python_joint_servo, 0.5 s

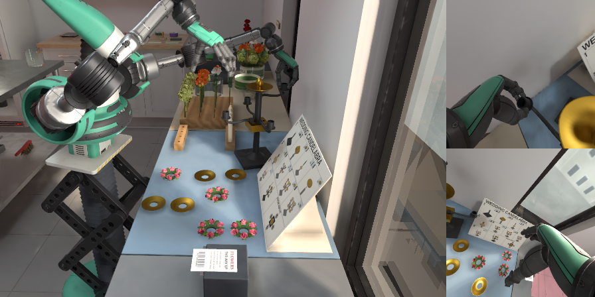R joints 126 28 -75 94 -94 103 -115, 452 -40 469, -1 0 -100, 100 0 -1, 96, tips 15 -12 123, 21 106 124, 4 106 125, -13 107 122, -28 104 102. L joints 103 47 -74 55 77 -81 12, 640 393 310, -11 -3 -99, -99 -9 12, 19, tips 16 -30 124, 24 -64 125, 6 -64 125, -10 -43 56, -22 -41 51. Torso joints 291. Base. Camera 718 -1024 743, -20 86 -46, 97 23 1
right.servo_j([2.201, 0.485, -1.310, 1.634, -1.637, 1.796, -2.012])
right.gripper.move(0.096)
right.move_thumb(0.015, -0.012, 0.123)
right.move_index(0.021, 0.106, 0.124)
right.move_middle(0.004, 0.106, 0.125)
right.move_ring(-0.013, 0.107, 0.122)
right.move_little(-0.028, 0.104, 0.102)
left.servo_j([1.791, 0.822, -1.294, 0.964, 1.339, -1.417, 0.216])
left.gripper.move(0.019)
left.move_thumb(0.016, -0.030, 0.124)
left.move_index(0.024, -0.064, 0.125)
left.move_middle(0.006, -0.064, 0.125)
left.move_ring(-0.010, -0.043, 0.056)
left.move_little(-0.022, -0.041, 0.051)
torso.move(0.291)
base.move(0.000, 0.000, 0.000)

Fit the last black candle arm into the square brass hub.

right.servo_j([2.201, 0.486, -1.309, 1.636, -1.635, 1.797, -2.010])
left.servo_j([1.736, 0.606, -1.294, 0.665, 1.299, -1.293, 0.151])
left.gripper.move(0.004)
left.move_thumb(0.017, -0.049, 0.118)
left.move_index(0.023, -0.056, 0.123)
left.move_middle(0.005, -0.055, 0.121)
left.move_little(-0.021, -0.041, 0.052)
